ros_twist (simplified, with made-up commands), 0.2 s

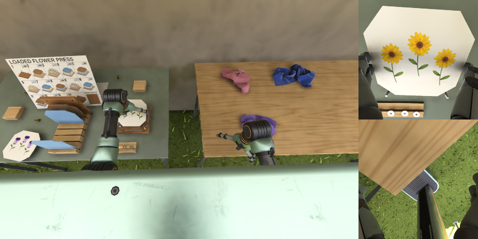R 300 -285 95, 0 -1 -100, -67 -74 1, 126, tips 0 -98 130, 12 96 133, -12 96 132. L 531 256 76, 23 0 -97, -3 -100 0, 126, tips 0 87 138, 12 -86 139, -12 -86 139. Base. Camera 115 -2 803, 45 -1 -89, -3 -100 0

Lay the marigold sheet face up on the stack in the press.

right_twist: {linear: {x: 0.000, y: 0.000, z: 0.000}, angular: {x: 0.00, y: 0.00, z: 0.00}}
right_gripper: {position: 0.126}
right_thumb: {thumb_x: 0.000, thumb_y: 0.000, thumb_z: 0.000}
right_index: {index_x: 0.000, index_y: 0.000, index_z: 0.000}
right_middle: {middle_x: 0.000, middle_y: 0.000, middle_z: 0.000}
left_twist: {linear: {x: -0.047, y: 0.000, z: -0.037}, angular: {x: 0.00, y: 0.02, z: 0.00}}
left_gripper: {position: 0.126}
left_thumb: {thumb_x: 0.000, thumb_y: 0.000, thumb_z: 0.000}
left_index: {index_x: 0.000, index_y: 0.000, index_z: 0.000}
left_middle: {middle_x: 0.000, middle_y: 0.000, middle_z: 0.000}
cmd_vel: {linear: {x: 0.000, y: 0.000}, angular: {z: 0.00}}
